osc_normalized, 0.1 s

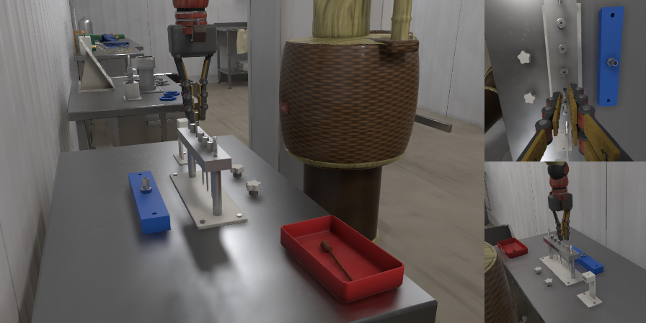R 509 250 183, 0 0 -100, 100 2 0, 11. Camera 689 1180 389, -28 -91 -32, -96 30 -2

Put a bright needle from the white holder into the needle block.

[-0.004, 0.000, -0.049, 0.000, 0.000, 0.000, 1.00]
